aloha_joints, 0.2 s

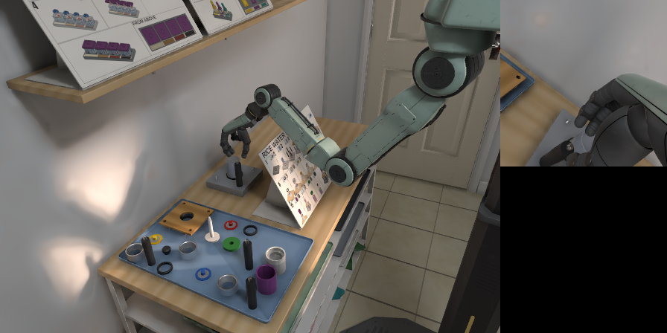R joints 6 27 97 10 -88 -13, 720 -19 179, 0 0 -100, 99 17 0, 36, tips 19 29 149, 31 84 150, 8 84 150, -13 48 80. Torso joints 680. Base. Camera -70 902 877, 53 -66 -53, -80 -59 -6
[0.112, 0.474, 1.686, 0.169, -1.533, -0.234, 0.31, 0.019, 0.029, 0.149, 0.031, 0.084, 0.150, 0.008, 0.084, 0.150, -0.013, 0.048, 0.080, 0.680, 0.000, 0.000, 0.000]

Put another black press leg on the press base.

[0.048, 0.436, 1.773, 0.127, -1.572, -0.170, 0.41, 0.019, 0.022, 0.149, 0.031, 0.090, 0.150, 0.008, 0.090, 0.150, -0.013, 0.049, 0.079, 0.680, 0.000, 0.000, 0.000]
